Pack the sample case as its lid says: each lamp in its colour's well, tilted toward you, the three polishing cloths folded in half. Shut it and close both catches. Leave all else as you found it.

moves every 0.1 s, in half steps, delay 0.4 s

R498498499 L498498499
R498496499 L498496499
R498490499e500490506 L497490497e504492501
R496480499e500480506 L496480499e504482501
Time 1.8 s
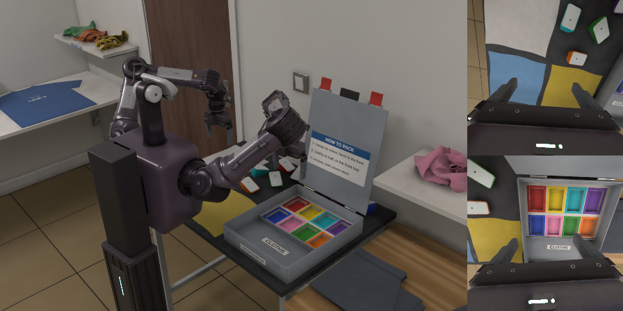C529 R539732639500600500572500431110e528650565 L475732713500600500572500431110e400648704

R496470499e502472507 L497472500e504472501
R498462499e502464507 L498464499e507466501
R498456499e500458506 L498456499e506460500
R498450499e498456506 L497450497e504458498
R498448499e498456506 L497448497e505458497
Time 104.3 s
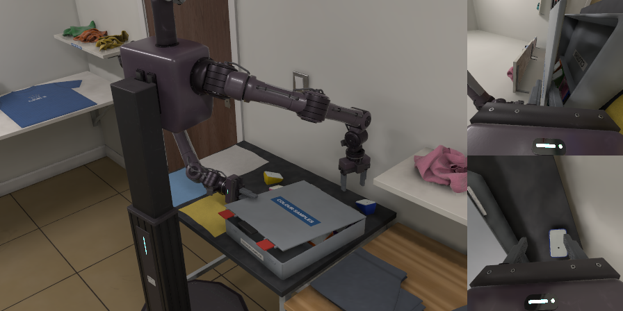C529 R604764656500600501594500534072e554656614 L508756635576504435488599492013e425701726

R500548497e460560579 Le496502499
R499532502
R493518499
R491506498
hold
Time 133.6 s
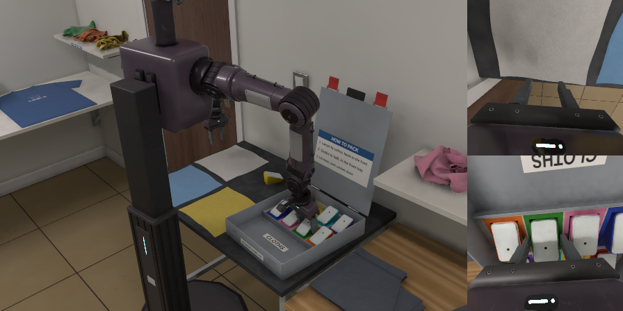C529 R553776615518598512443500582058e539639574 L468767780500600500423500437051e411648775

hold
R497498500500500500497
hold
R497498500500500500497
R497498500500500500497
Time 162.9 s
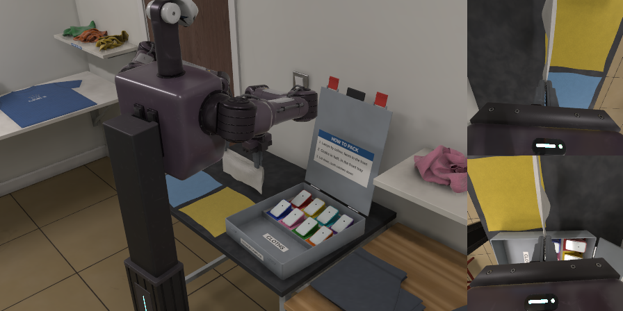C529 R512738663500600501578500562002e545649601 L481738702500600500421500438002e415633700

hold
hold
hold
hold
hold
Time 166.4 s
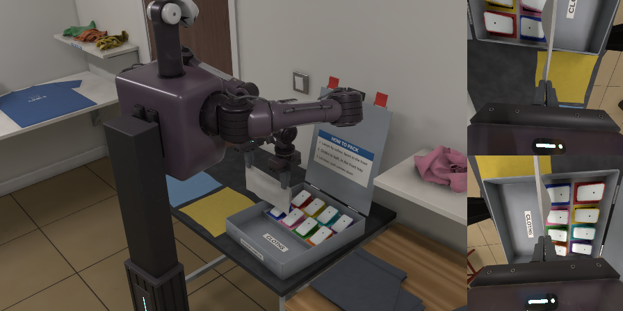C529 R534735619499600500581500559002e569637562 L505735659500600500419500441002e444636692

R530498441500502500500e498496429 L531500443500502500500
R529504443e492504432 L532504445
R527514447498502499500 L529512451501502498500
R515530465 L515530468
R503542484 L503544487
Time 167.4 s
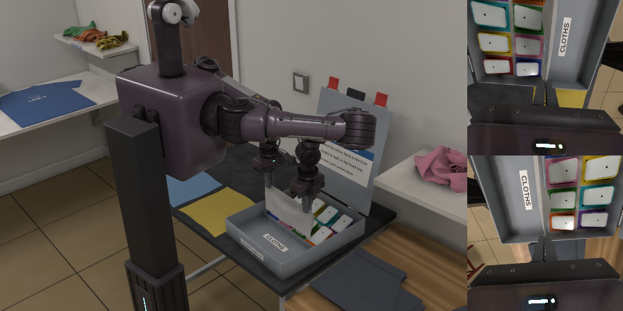C529 R548743592500600500582501557002e568638530 L521743633500600500418500443002e467643675

R497514497 L496514499
R494510498 L493510499
R490508496 L489510498
R485512493 L484512494
R482516490 L482516490
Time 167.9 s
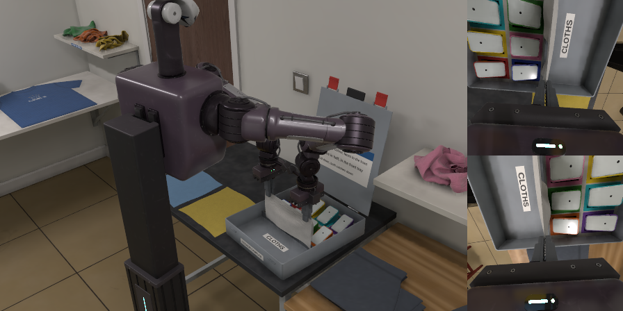C529 R548751592500600500582500557002e569642532 L520751633500600500418500443002e468648673

R478516486 L479518487
R475516483 L475516486
R473514482 L472514484
R473512482 L470512482
R473514482e500504500 L472514484e501504498
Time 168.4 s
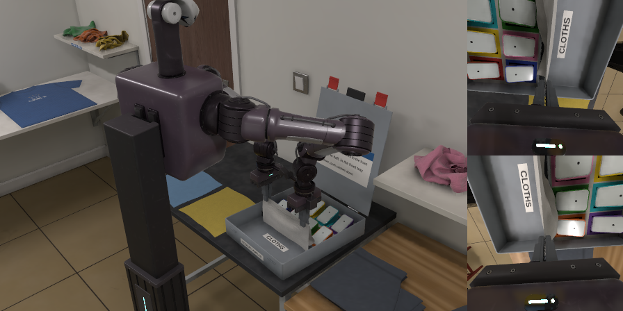C529 R545755590500600500582500557002e568644533 L517755631500600500418500443002e467651673

R475516483e499504502 L473516485e503508497
R476516485e500508503 L475516486
R475518483 L475518483
R475518483 L475520483
R476518485 L475520486
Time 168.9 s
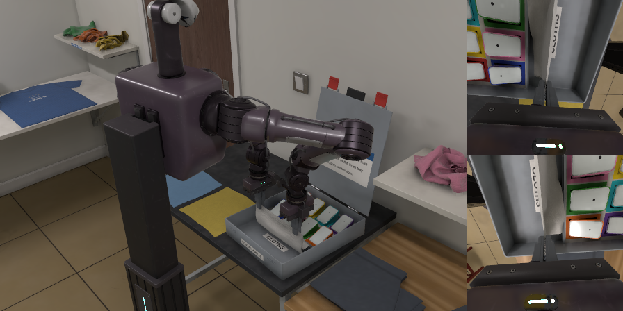C529 R539760585500600500582500557002e568646532 L510760627500600500418500443002e466653673

R478520486 L476520487
R479524487 L478522489
R481524486 L479524487
R481524486e492524491 L479524487
R482524487 L481524489
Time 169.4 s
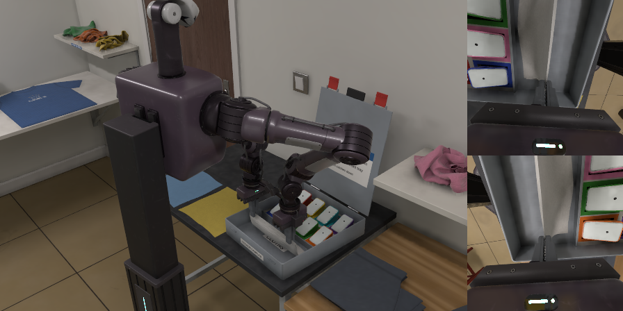C529 R533764581500600500582500557002e567649532 L505765623500600500418500443002e465658673

R481524486 L479526487
R481526489 L479526490
R482526490 L482524493
R487524491 L485524493
R488520492 L487522494
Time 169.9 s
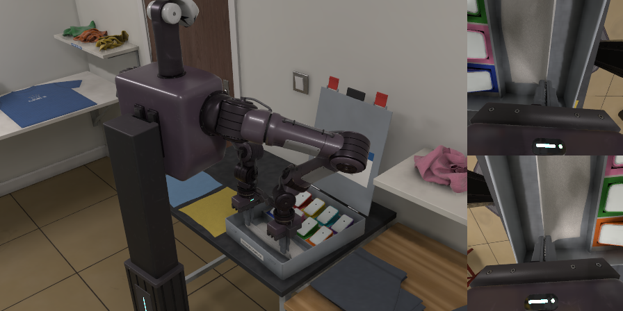C529 R528772578500600500582500557002e566655532 L499772619500600500418500443002e464662671

R490518494 L488518495
R491514495 L491514495e504504493
R494510495 L493510496
R495508496 L494508500
L499508502500500500500
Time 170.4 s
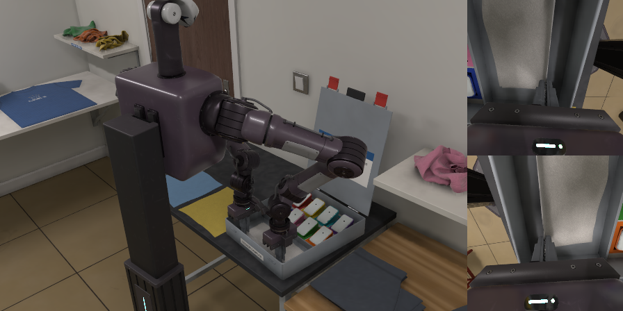C529 R524779575500600500582500557002e565659533 L496779616500600500418500443002e463667669

hold
hold
hold
R498498499500500500522 L497498500500500500522
hold
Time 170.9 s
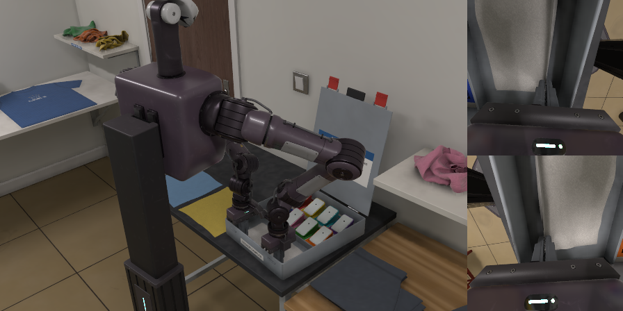C529 R523782574500600500582500557002e564661534 L495782616500600500418500443002e464668668

hold
hold
hold
hold
hold
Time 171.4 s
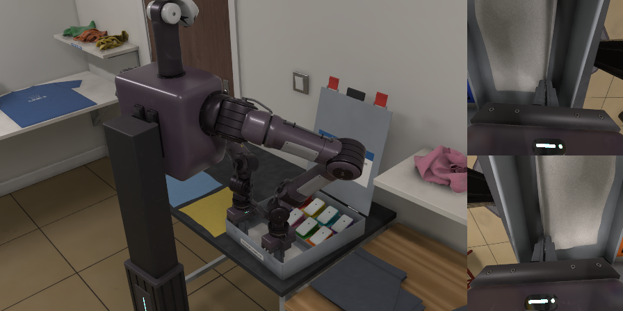C529 R523782574499600500582500557002e564661534 L495782616500600500418500443002e464668668

hold
hold
R496500502
R495500503 L496498502
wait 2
R497498500
hold
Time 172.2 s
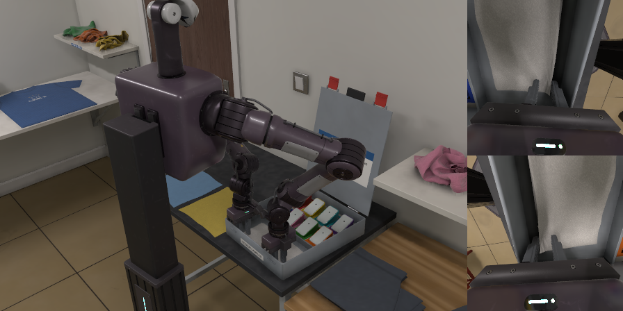C529 R523782574500600500582500557024e564661534 L495782616500600500418500443024e464668668

R497496500
R496488499 L496490499
R496478499 L496478499
R496466499 L496466499
R496456499501500498504 L496456499500500500504
R496444499e506470481 L496444499
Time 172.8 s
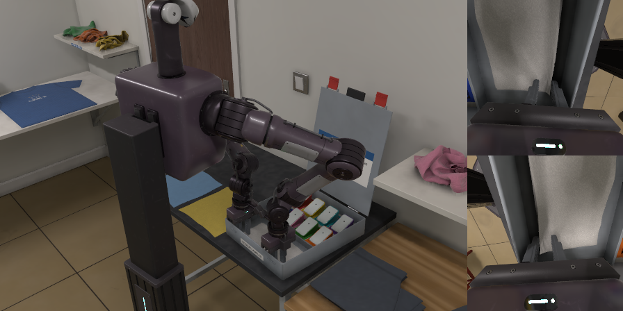C529 R523781575500600500582500557024e564661534 L495781616500600500418500443024e463668668

R496436502500500500507e506468487 L494436500500500500507
R490440515 L487440515
R481454534500500500503 L480454533
R473474553 L472474550500498500500e470468540
R468492565498498499500 L465492562500498500505
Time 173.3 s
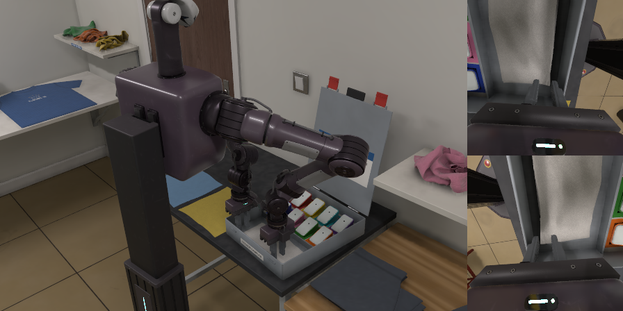C529 R522771574500600501582500557024e565656530 L494771616500600500418500443024e463663672

R465498570 L462500568500498500500
R462500568500498500504 L462500568500498500500
R464500566e488518585 L461500564500498500500
R465498565500498500500 L462498562500498500504
R466498566 L463500564
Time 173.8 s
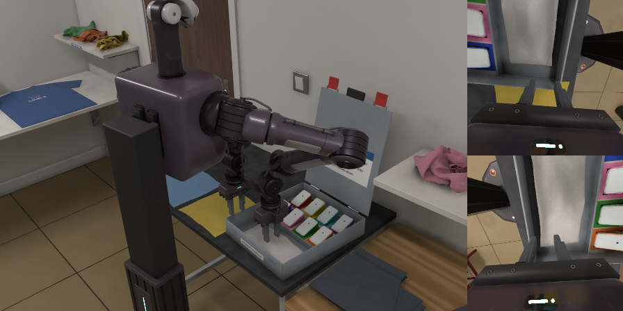C529 R517761585500600501582500558034e567656541 L488761626500600500418500442036e456655682

R466500566500498500505 L465500565500498500500e445476527
R467498569 L464500566e439480524
R466498566500498500500 L463498564500498500505e424496521
R466498566500498500500 L463498564
R466500566500498500504 L462500565501498498500
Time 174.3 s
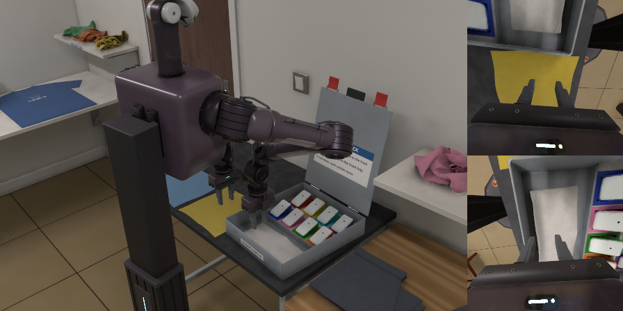C529 R508761604500600500581500559038e563662564 L478761644500600500419500441040e439650692

R465500565500498500500 L465500565e428496506
R466498566 L463498564502498501504e432500502
R468498565501498498500 L463498564e445494500
R470504562503496500503 L467504562500498500500e457486500
R478524547502498501500 L476524546e481504497
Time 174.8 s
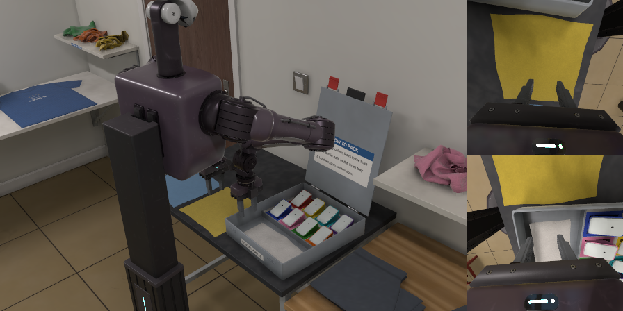C529 R498761624500600500580500561047e553666582 L468761663500600500420500439045e420646698

R486546528 L485546527e494528495
R494560510 L494560510e507544492
R500562500 L500562500
R500552497 L501550496
R500538497 L500536497
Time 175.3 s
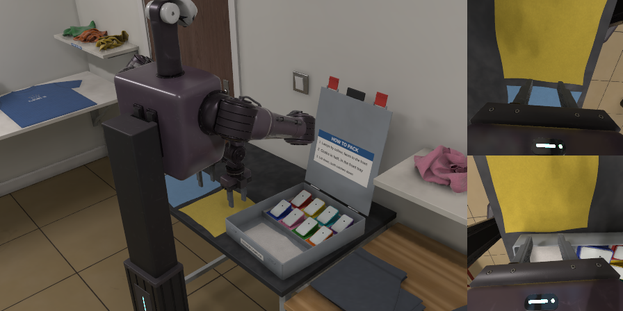C529 R490762640500600500578500562050e541668595 L460762680500600500421500438049e405645698

R500528497 L498528499
R500522497 L500522497
R501518498 L500518497
R500514497 L500514497
R501510496 L501510496
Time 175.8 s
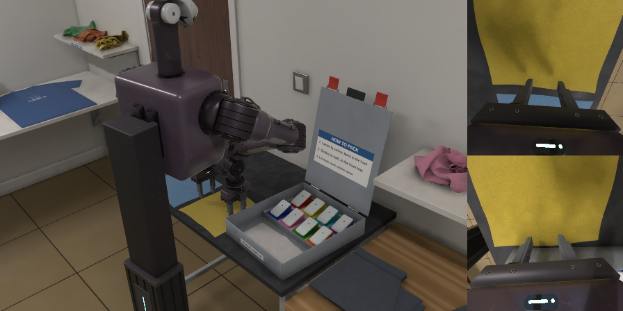C529 R489779643500600500578500562050e535674596 L458779682500600500421500438049e408654696

R500508497 L500506497
hold
L498502499
hold
hold
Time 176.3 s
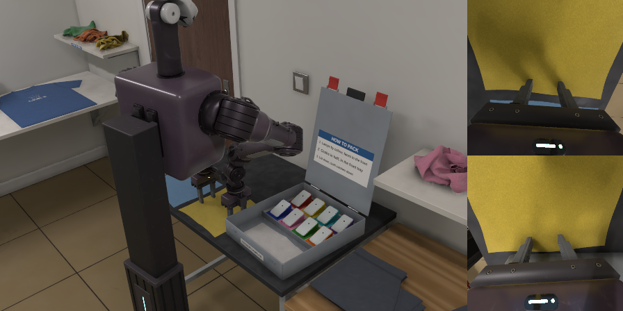C529 R489784643500600500578500562050e533676596 L458784682500600500421500438049e410658695

R500502497500500500493 L500502497500498500493
hold
L498502499500500500500
R500502497500500500504 L498502499500500500504
R500502497500500500496e498494506
L500502497500500500497
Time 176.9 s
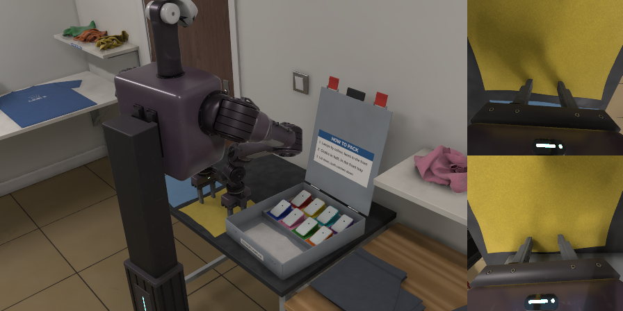C529 R489784643500600500578500562050e533676596 L458784682500600500422500438049e411658695

hold
hold
hold
hold
hold
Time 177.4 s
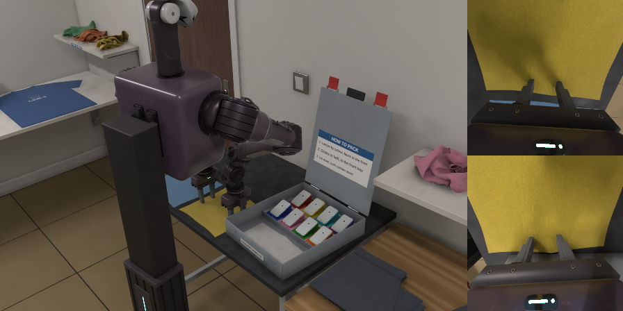C529 R489784643500600500578500562041e533676597 L458784682500600500422500438043e411658695

hold
R500502497500500500493 L498502499500500500493
hold
L498502499500500500497
R500502497502500501504
R500502497502500501506
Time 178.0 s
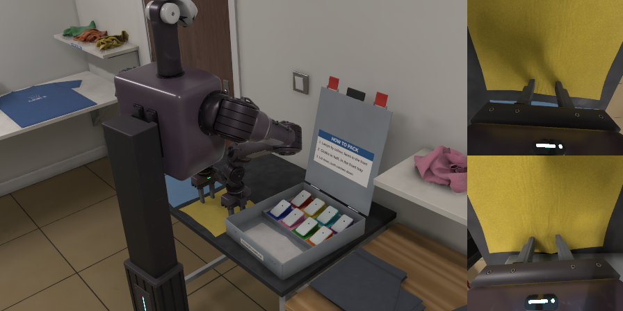C529 R489784643500600500578500562040e533676597 L458784682500600500422500438040e411658695

R500502497500500500500
hold
hold
hold
hold
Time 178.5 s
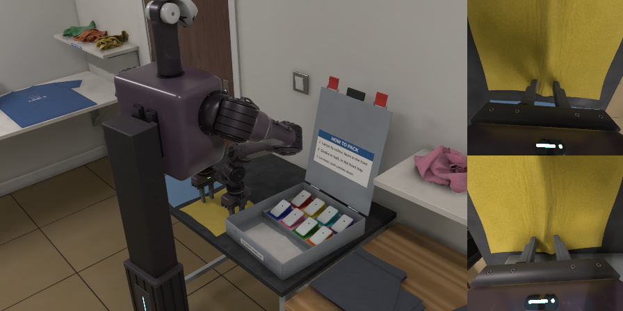C529 R489784643500600500578500562033e533676596 L458784682500600500422500438031e411658695

R500502497500500500504 L498502499500500500493
hold
R500502497500500500506
L498502499502500501504
hold
L500502497500500500497
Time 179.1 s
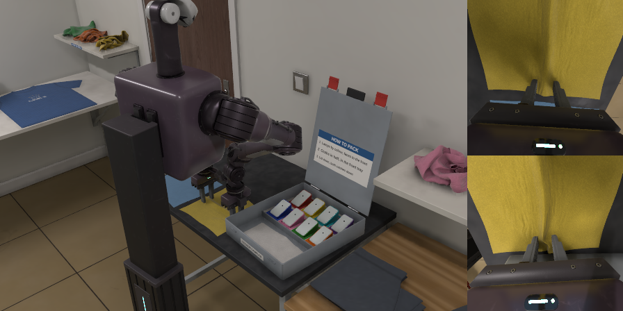C529 R489784643500600500578500562026e533676597 L458784682500600500422500438031e411658695

hold
hold
L497502497500500500496
L497502497500500500508
hold
hold
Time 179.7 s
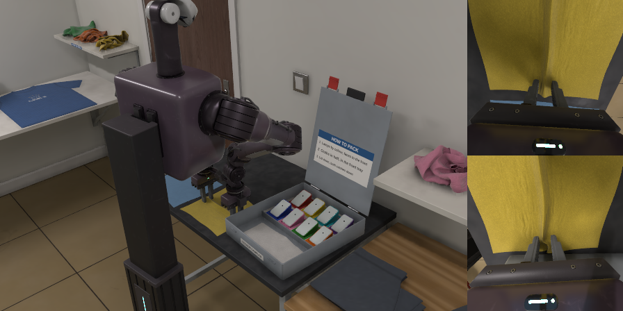C529 R489784643500600500578500562022e533676597 L458784682500600500422500438025e411658695

R500502497500500500504 L500502497500500500493
hold
hold
hold
R501502496502500501507
hold
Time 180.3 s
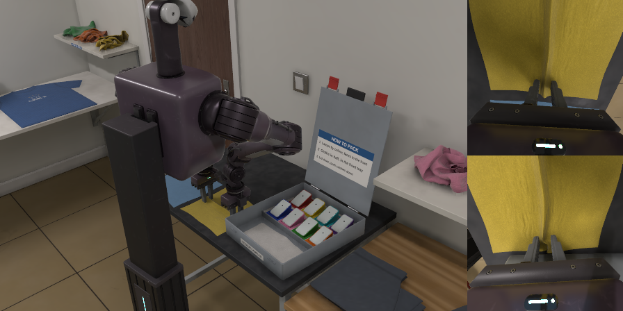C529 R489784643500600500578500562022e533676597 L458784682500600500422500438022e411658695

hold
hold
R503502497498500499504 L498502499500500500495
hold
R500502497500500500504 L498502499500500500495
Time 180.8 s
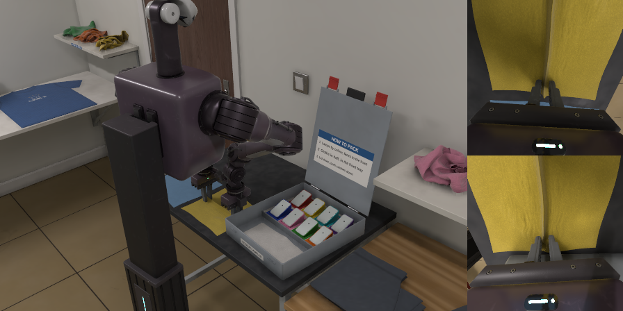C529 R489784643499600501578500562014e533676596 L458784682500600500422500438014e411658695

hold
R501502496500500500504
L497502497500500500497
R501502496500502500504
hold
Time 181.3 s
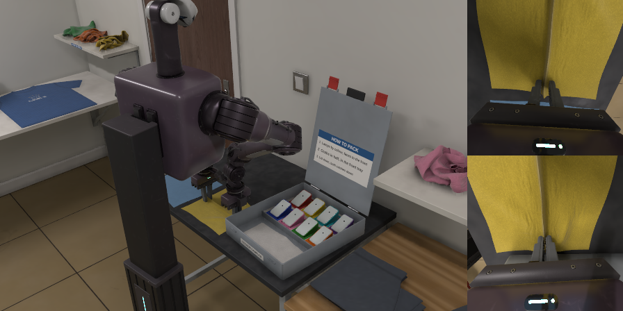C529 R489784643500600500578500562003e533676597 L458784682500600500422500438014e411658695

R501502496500500500500
L498502499502500501497
hold
hold
L497502497500500500504
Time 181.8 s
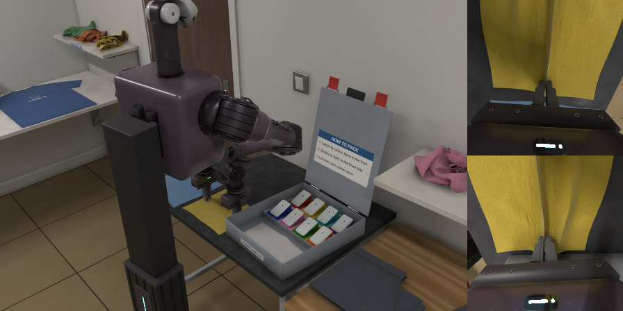C529 R489784643500600500578500562002e533676596 L459784682501600500422500438003e410658695

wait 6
R501496496 L497496497
R501490496 L497490497
R500480497 L498480499
R501474496 L500472497
R501468496 L500466497
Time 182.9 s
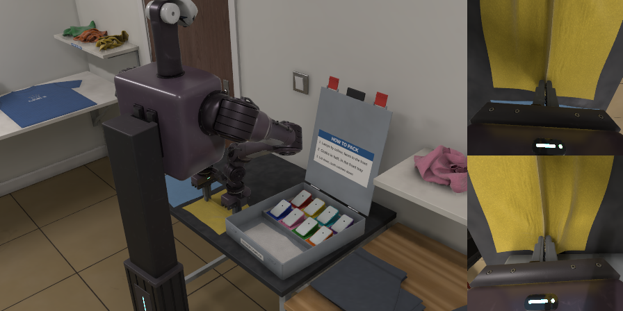C529 R489784643500600500578500562002e533676596 L459784682500600501422501438002e411658695

R500460497 L498460499
R500454497 L500454500e492472506
R501450496 L498450499
R501446496 L500446497
R501446496 L500446497
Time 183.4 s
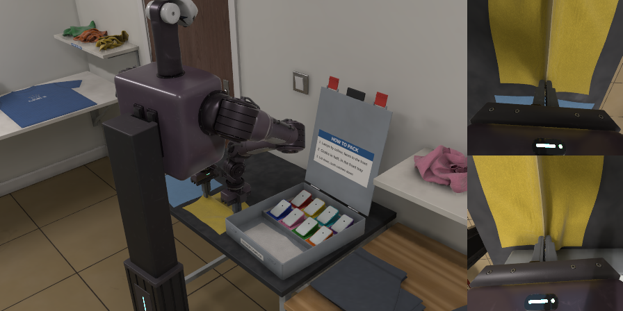C529 R489778643500600500578500562002e535673596 L458778682500600500422500438002e408655696

R500448497e512474508 L498446499
R500448497e511462515 L498446499
R500446497e511452518 L500448497
R500446497e508450518 L500448497
R501448496e508450515 L500446497
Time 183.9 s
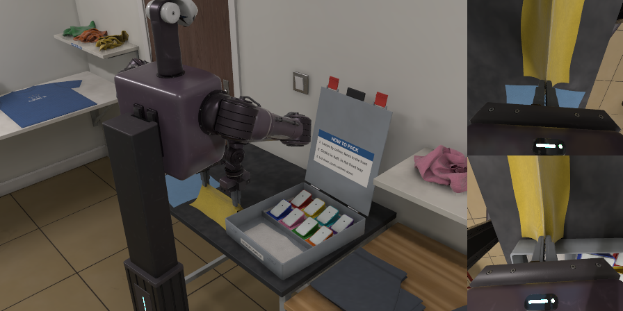C529 R489764643500600500578500562002e540668596 L458764682500600500421501438002e403647697

R501448496e505448515 L501446498
R500450497e503446515 L500450497
R500452497e501444514 L500454497
R500458497e503450508 L498460499
R501468496e500466506 L500466497
